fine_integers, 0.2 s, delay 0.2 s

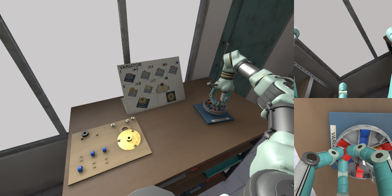R 385 -659 102, -13 14 -98, 66 -73 -19, 9, tips 0 -7 146, 13 7 145, -13 7 146. L 398 390 413, 98 -20 -7, -21 -98 -5, 142, tips 0 82 147, 71 -41 147, -71 -41 147. Base. Head -30 36. Camera 100 -44 547, 70 -40 -59, -50 -87 0
38454,-65879,10206,-27615,-10682,991,894,0,-723,14567,1329,706,14547,-1332,717,14605,39759,38987,41305,22088,-2845,20672,14210,0,8202,14656,7109,-4105,14652,-7110,-4102,14653,0,0,0,-5193,6265

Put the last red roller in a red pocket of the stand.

38463,-65806,7828,-27543,-10804,1046,0,100,-482,14422,528,484,14164,-590,492,14281,39779,38973,41299,22076,-2839,20680,14210,0,8201,14656,7110,-4105,14652,-7112,-4103,14652,-7,-21,0,-5175,6267
